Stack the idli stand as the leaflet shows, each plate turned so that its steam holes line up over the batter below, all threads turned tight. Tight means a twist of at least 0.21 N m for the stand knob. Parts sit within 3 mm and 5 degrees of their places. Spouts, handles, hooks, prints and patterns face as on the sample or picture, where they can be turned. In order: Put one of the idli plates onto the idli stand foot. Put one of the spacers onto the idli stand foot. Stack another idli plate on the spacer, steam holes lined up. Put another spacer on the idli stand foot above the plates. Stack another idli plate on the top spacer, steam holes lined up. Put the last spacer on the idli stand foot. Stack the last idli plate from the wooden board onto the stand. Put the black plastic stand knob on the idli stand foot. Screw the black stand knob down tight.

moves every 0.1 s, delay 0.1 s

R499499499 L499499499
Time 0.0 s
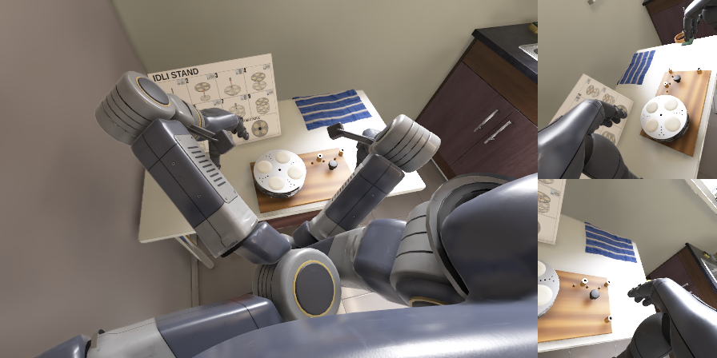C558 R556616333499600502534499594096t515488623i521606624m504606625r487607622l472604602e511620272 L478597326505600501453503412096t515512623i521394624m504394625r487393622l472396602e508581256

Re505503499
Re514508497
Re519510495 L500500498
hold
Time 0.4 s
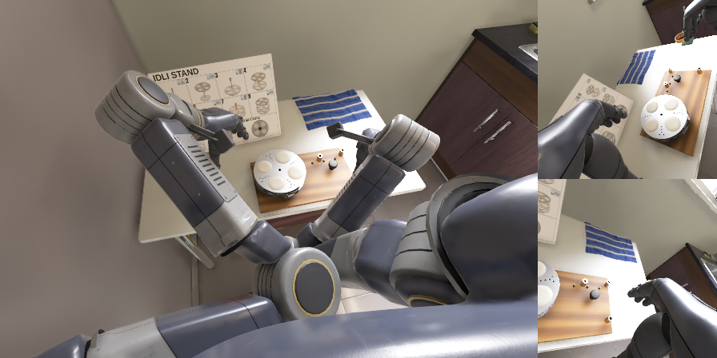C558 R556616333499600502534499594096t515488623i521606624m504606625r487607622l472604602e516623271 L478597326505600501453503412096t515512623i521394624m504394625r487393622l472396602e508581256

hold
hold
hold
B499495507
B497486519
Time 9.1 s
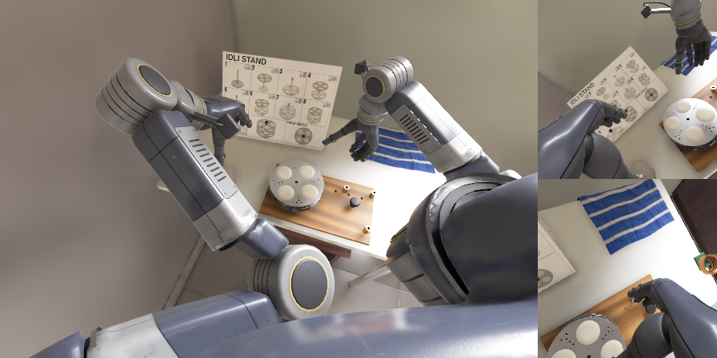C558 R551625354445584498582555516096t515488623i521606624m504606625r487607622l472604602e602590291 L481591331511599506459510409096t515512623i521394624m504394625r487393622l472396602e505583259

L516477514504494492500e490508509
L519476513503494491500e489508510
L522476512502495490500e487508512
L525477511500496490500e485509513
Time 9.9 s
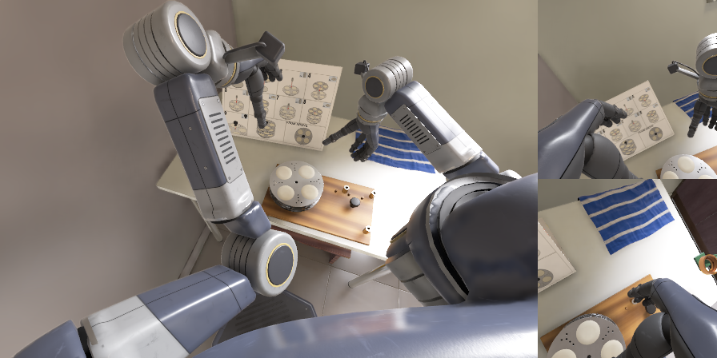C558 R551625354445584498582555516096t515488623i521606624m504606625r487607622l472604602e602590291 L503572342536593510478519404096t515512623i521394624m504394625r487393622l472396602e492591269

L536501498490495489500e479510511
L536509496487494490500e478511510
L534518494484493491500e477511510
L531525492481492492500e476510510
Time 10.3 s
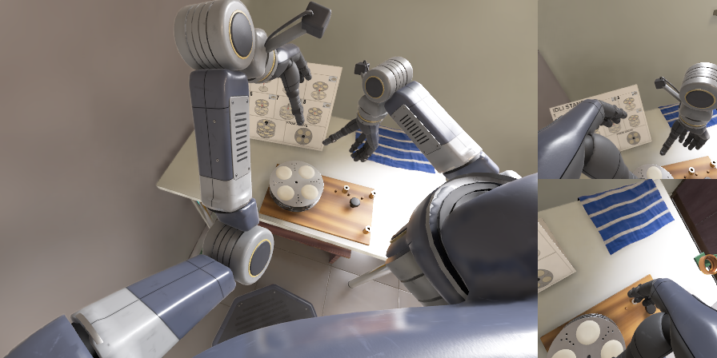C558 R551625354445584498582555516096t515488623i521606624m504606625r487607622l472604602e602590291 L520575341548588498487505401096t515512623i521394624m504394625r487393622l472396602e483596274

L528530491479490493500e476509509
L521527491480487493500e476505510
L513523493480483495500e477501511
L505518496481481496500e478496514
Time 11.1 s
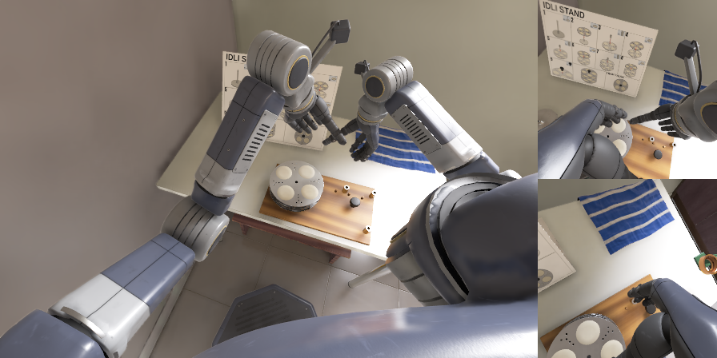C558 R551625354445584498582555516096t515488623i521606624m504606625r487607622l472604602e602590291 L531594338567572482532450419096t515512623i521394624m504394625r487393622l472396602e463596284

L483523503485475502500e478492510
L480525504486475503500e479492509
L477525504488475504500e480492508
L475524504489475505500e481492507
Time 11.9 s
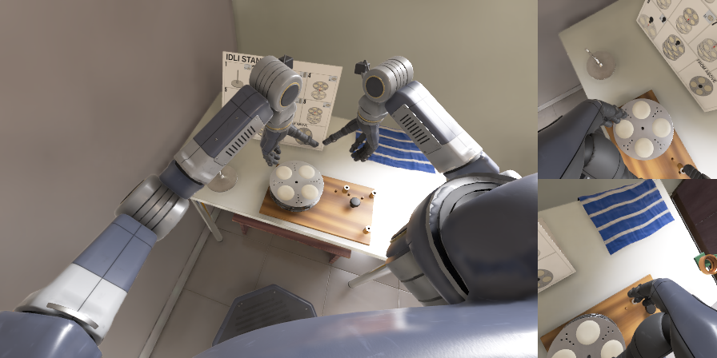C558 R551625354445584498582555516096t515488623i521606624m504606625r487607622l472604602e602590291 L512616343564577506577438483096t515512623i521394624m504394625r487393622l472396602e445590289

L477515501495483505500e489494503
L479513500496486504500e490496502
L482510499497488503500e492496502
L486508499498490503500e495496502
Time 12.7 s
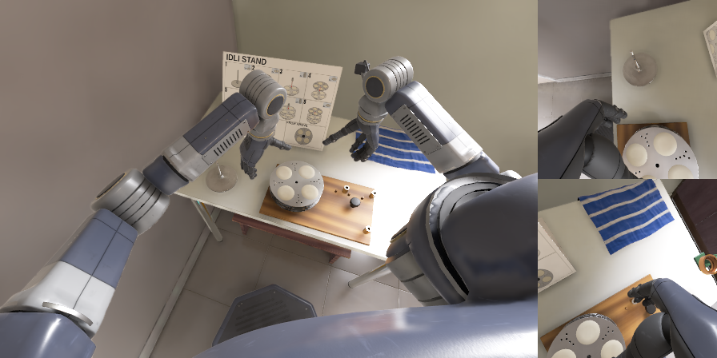C558 R551625354445584498582555516096t515488623i521606624m504606625r487607622l472604602e602590291 L499625344552583519582445516096t515512623i521394624m504394625r487393622l472396602e439588290

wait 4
L499499498
hold
L499499498
hold
hold
R499501498t500503501i500497501m500497500r500497500l500498501e502497500 L500500498t500497501i500503501m500503500r500503500l500502501
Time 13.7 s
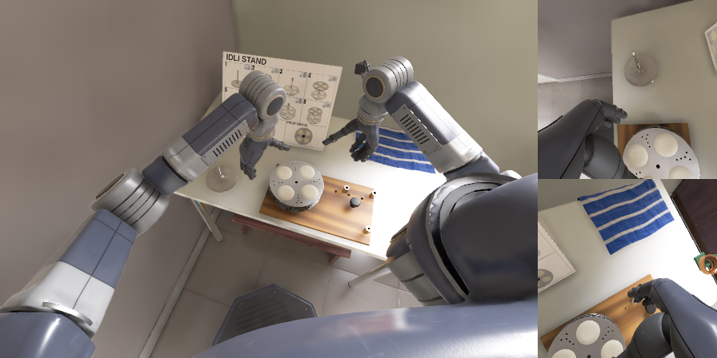C558 R551625354445584498582555516096t515488623i521606624m504606625r487607622l472604602e602590291 L499625344552583519582445516096t515512623i521394624m504394625r487393622l472396602e439588290

R498503498t500511501i500489501m500488500r500488500l500491504e503495500 L499502498t500489501i500511501m500512500r500512500l500509504
R498505498t500512501i500489501m500488500r500488500e503495500 L499506498t500488501i500511501m500512500r500512500
R498508498t500512500i500488500m500488500r500489500e503496499 L499508499t500488500i500512500m500512500r500512500
R498510499t500511500i500489500m500488500r500488500l501493503 L499509499t500489500i500511500m500512500r500512500l501507503
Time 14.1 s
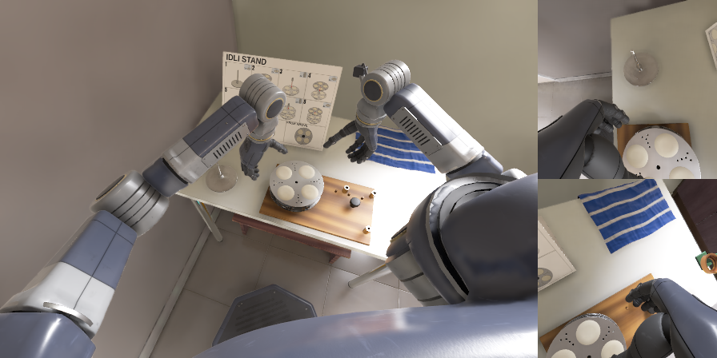C558 R550628353445583498582555516077t515501624i521593626m504593625r488594622l472596606e603588290 L499628344552583519582445516078t515499624i521407626m504407625r488406622l472404606e439589289

R498510499t500512500i500489500m500488500r500488500l501486503 L499510498t500488500i500511500m500512500r500512500l501514503
R498510498t500513500i500489500m500488500r500488500l500481502 L499510498t500487500i500511500m500512500r500512500l500519502
R498510498t500511500i500489500m500488500r500488500l500486501 L499510499t500489500i500511500m500512500r500512500l500514501
R498510498t500510500i500488500m500488500r500488500l500488500 L499510499t500490500i500512500m500512500r500512500l500512500
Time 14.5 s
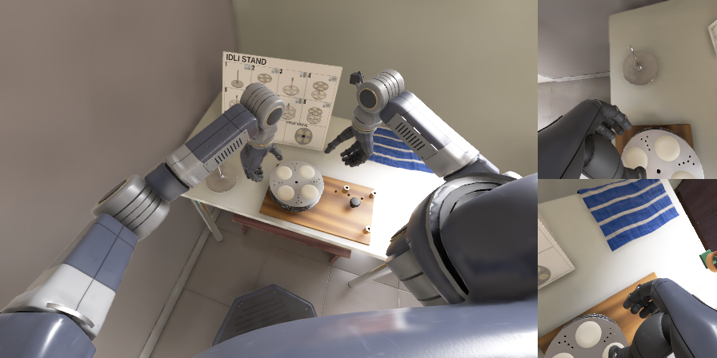C558 R550633353445584498582555516048t515515624i521578626m504578625r488578622l472577609e603590289 L499633344552583519582445516048t515485625i521422626m504422625r488422622l472423609e439592288

R497510498t500509500i500489500m500489500r500490500l500495500 L500510498t500491500i500511500m500510500r500510500l500505500
R497510498t500508500i500494500m500495500l500495500 L500509498t500492500i500506500m500505500r500505500l500505500
R498510499t500503500i500497500m500497500r500497500l500498500 L499509499t500497500i500503500m500503500r500503500l500502500
R498510499t500499500i500498500 L499510499t500501500i500502500m500501500
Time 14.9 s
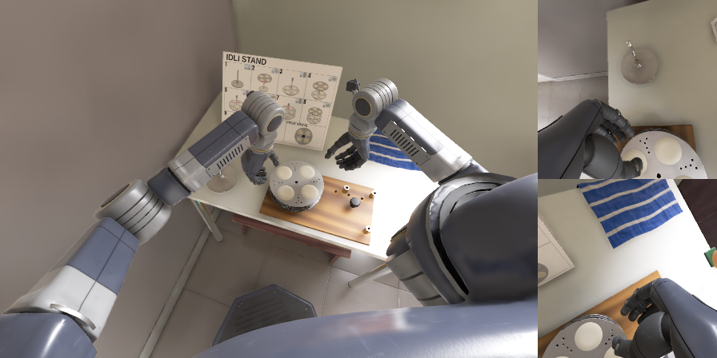C558 R549638353445584498582555516029t515525625i521568626m504568625r488568622l472570609e602593288 L499637343552583519582445516029t515475625i521432626m504431625r488431622l472430609e439594287

R497509498t500504499i500496499m500498499e499502499 L499510498500500501500t500496499i500504499m500503499
R497509498t500502500i500499500m500499500e500502499 L499510498t500498500i500501500m500501500
R498510498501501500500i500501500e499503499 L500510499i500499500
R497510498 L500510499
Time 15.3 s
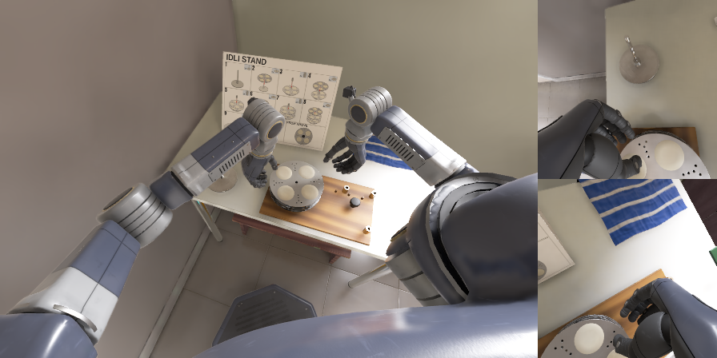C558 R548642353445584499582555515025t515526624i521566625m504567625r488568622l472570609e601594288 L499642343551584519583446516026t515474624i521434625m504433625r488432622l472430609e439595286

R496509498 L499509498
R495509498 L498509498
R494508498 L498509499
R494507498 L499509499
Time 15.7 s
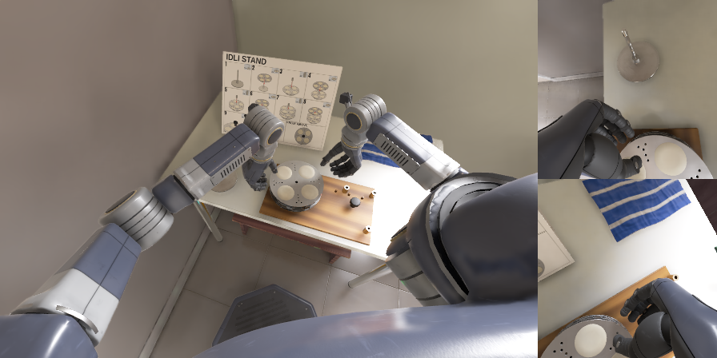C558 R546646353445583499582555515026t515526625i521567626m504567625r488568622l472570609e600596287 L498646343551584519583446516026t515474625i521433625m504433625r488432622l472430609e439597285

R495506498 L500507498
R497504498 L500504498
R498502498 L499502498
hold
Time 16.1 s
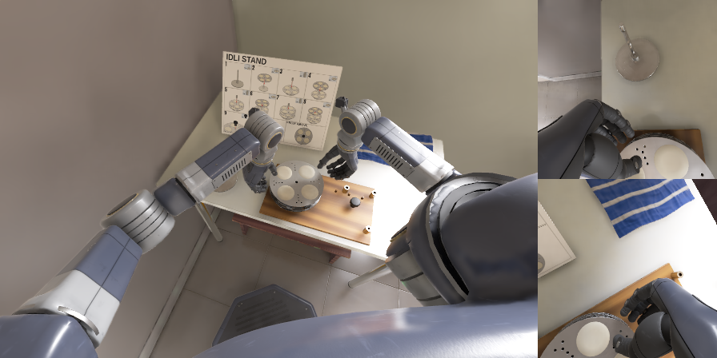C558 R545649352445583499582555515026t515526625i521567625m504567625r488568622l472570609e599597287 L498649343551584518583446516026t515474625i521433625m504433625r488432622l472430609e440598285

hold
hold
R498503498501500501500 L500503498501500499500
R497509498501501502500 L501507497502499498500e496503497
R496514497 L501511497
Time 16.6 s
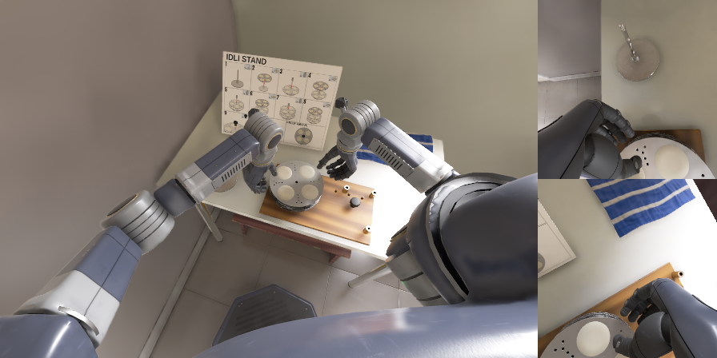C558 R544650352444583500582555516026t515526625i521567625m504567625r488568622l472570609e599599286 L499650343552583519582445516026t515474625i521433625m504433625r488432622l472430609e439599284

R496517498 L502512499
R497517498 L503512500
R498514499 L505509500
R498508499 L508505500
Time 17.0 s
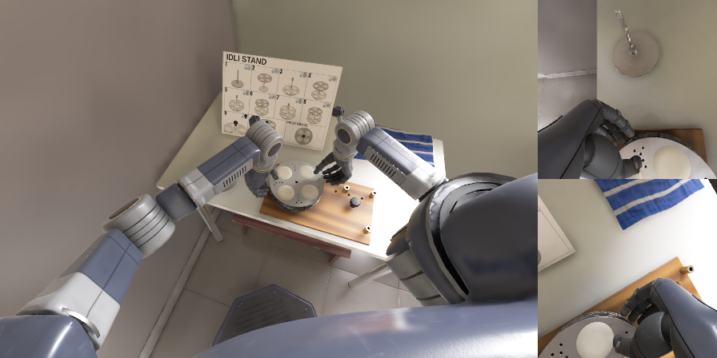C558 R543657352443582500582556515026t515526625i521567626m504567625r488568622l472570609e597602284 L500655343552583520582444516026t515474625i521433625m504433625r488432622l472430609e441600283

R498502499e501498502 L509501500
L509499500
R500498499 L506499500
R499494498 L499499499
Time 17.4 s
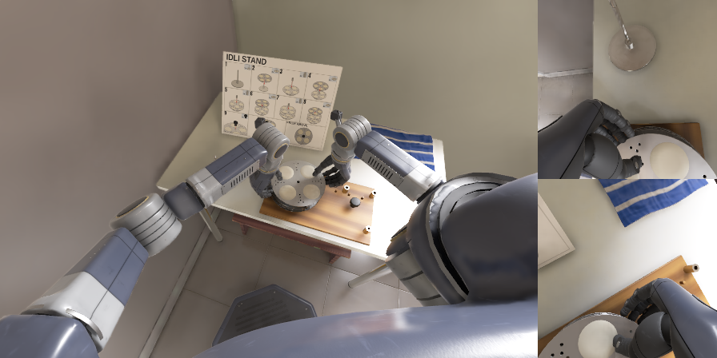C558 R543659352444583500582556515026t515526625i521567625m504567625r488568622l472570609e597601285 L504656344552583520582444516027t515474625i521433626m504433625r488432622l472430609e444599284

R499491498 L491500497
R496492498 L488501496
R493495498 L490503497
R489498497i500499500 L494507498
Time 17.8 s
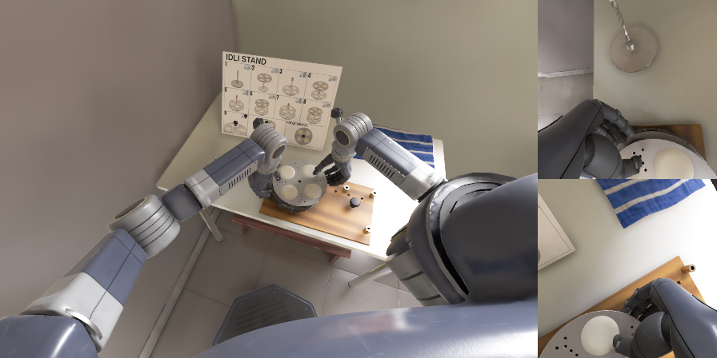C558 R542656351443583500582556515026t515526625i521568626m504567625r488568622l472570609e597601286 L501656343552583520582444516026t515474625i521433626m504433625r488432622l472430609e441600283

R485499496 L498509499
R483500496 L500506499
R484501496i500498499 L500500499
R490499497500499502500 L500494499500501498500
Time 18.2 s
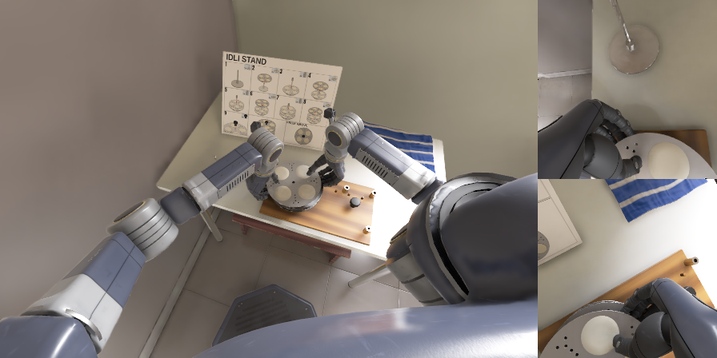C558 R536657350443582500582556515026t515526625i521568626m504567625r488568622l472570609e594602288 L500659343552583520582444516027t515474625i521432626m504433625r488432622l472430609e441601282

R495497498498499504500 L500488499500501496500
R499492499498499506500e504497499 L499485498501501493500e489499500
R501487499498499508500 L498484498501500492500i500502500
R502485499499500508500r500499499 L497485498501500492500
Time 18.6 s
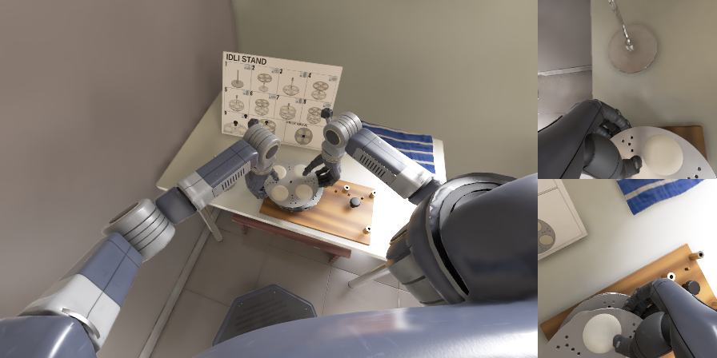C558 R534655350438578497577562515026t515526625i521567625m504567625r488569622l472570609e595602287 L500655343559578520577438514027t515474625i521431626m504433625r488432622l472430609e436601281

R502486499499500507500 L497487498501500493500i500503499
R501491499r500499499 L498492499501500496500
R501497499i500499500r500499500
hold
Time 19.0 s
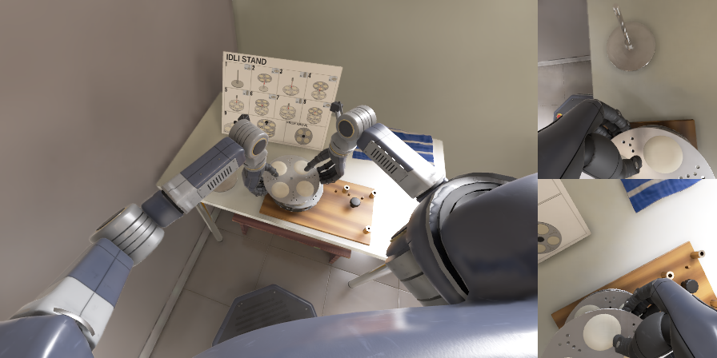C558 R534650350432573496572568514026t515526625i521567625m504567625r487568621l472570609e596602285 L500650343565573521572432514026t515474625i521433625m504433625r488432622l472430609e434603280

hold
Rr500498500
Ri500499501
R497496499 L497496498i500500501
R493491501500499500500 L493491499500499499500
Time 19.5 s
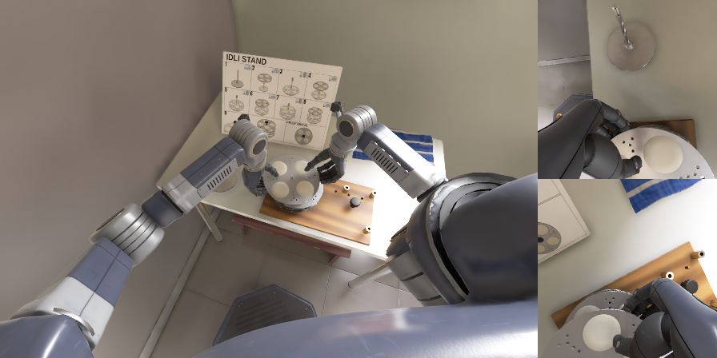C558 R534650350432573496572568514026t515526625i521567626m504567625r487568622l472570609e596602285 L499650343565573521572432514026t515474625i521433625m504433625r488432622l472430609e433603280

R485482504499497500500 L486482500500497499500
R476473507499496500500i500500499e493486530 L477473501500496500500i500501499
R470468509500495500500r500499499e489482536 L471468502499495500500
R467467510500494499500 L469467503499494500500i500501499
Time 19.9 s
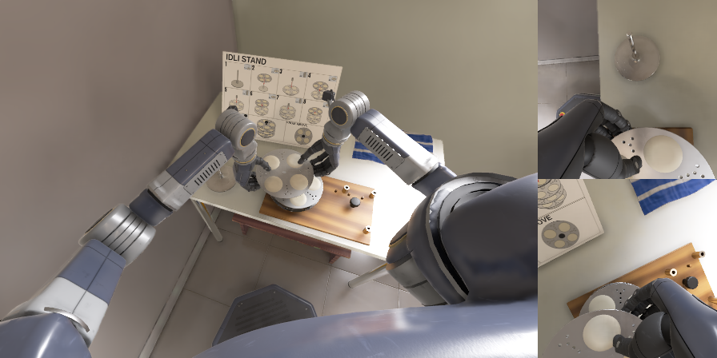C558 R525640353432573492571568517026t515526625i521567625m504567625r487567622l472570609e593597296 L491640344564573524571432518027t515474625i521433625m504433625r488432622l472430609e428601280

R465474510499493499500 L468474502499493500500
R463484511499493500500 L466485502499493499500e483496496
R459493513499492500500 L463494502499493499500e481499493
R453498515499491500500 L458498503499492500500e481501491
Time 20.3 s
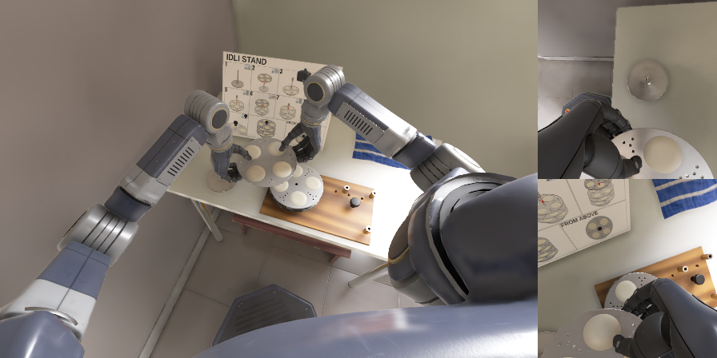C558 R509632359434573483570568524026t515526625i521567625m504567625r487567621l472570609e582591311 L476633346562573530568432527027t515474625i521432625m504433625r488432622l472430609e421600278

R450500515499491500500 L455501503499491500500e482502489
R449501515499491500500r501500500 L454501504499490500500i500502500e483501489
R449501516500491499500 L455501504499490500500e484501490
R450501515500491499500 L456501503499491500500e486500491
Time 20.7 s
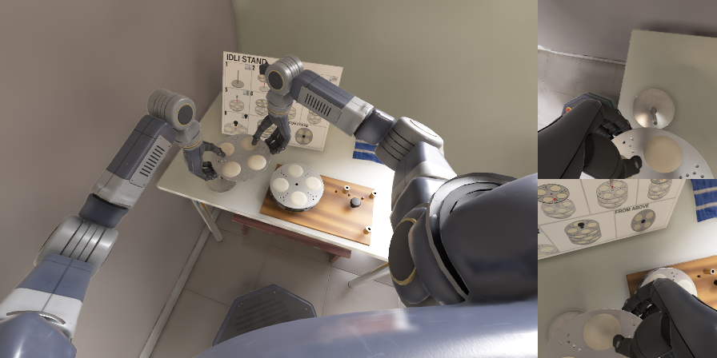C558 R487633365438574473566568532026t515526625i521567625m504567625r488568621l472570609e563585323 L456633348557573537563432537026t515474625i521433625m504433625r488432622l472430609e413601273

R455502513500492500500r500499500 L461502503499492500500e488499492
R464505510499494500500 L468505502499493500500
R476507506500496500500r499499500 L478507502500496500500
R487508503 L488508501500498500500
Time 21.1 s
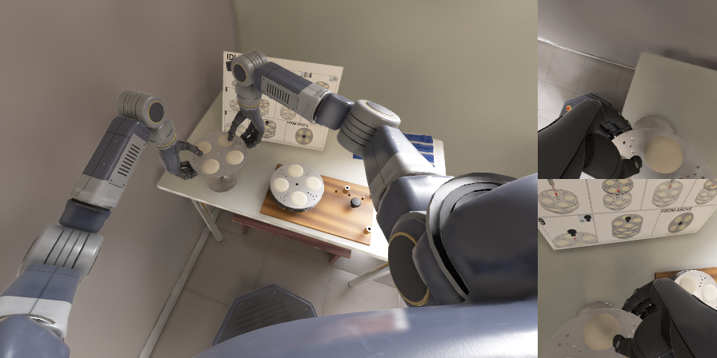C558 R471636370441573465563568538026t515526625i521567625m504567625r488568622l472570609e546581327 L442636350554573542559432544026t515474625i521433625m504433625r488432622l472430609e410601269

R495507501 L496507499r500501499
R499504499500500500500 L499504499
R500501499r500498500 L500502499
R500500499
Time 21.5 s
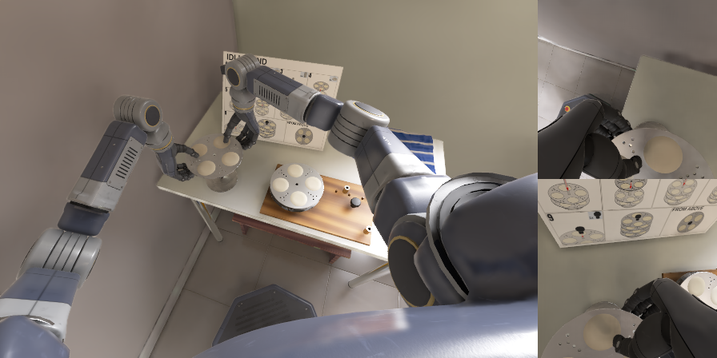C558 R469638371441573465563568538026t515526625i521568625m504567625r487568622l472570609e543581327 L440638350553573542558432545026t515474625i521433625m504433625r488432621l472430609e409602269

Li500501500
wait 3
R501499499r501499499 Li499501500r500500501
R502499499i500499500 L501498499
hold
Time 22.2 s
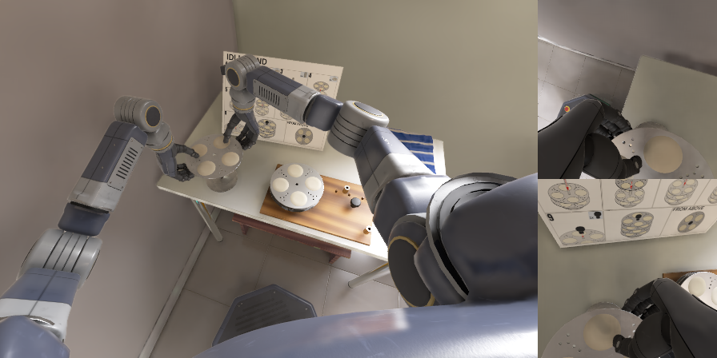C558 R470638371441573466563568538026t515526625i521567625m504567625r488568622l472570609e543582327 L441638350553573542558432545027t515474625i521432626m504433625r488432622l472430609e409602269

Li500501499
hold
hold
R500499498 L500500499
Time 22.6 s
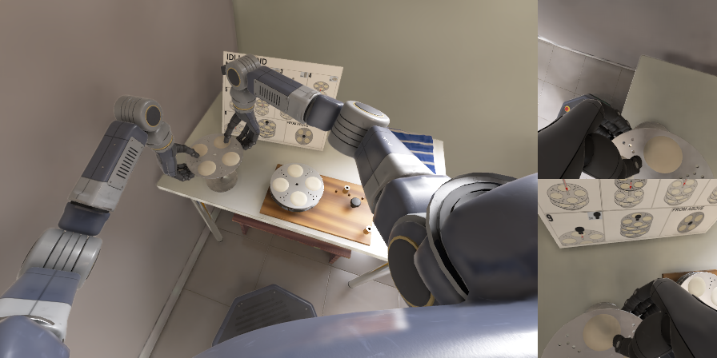C558 R470638371441573466563568538026t515526625i521567625m504567625r488568621l472570609e544582327 L441638350553573542558432545027t515474625i520433625m504433625r488432622l472430609e409602269

R500500498r499499500 L499501499i501501500
R500502498 L499502498r500501499
R500504498 L499504498
R500507499 L500507499
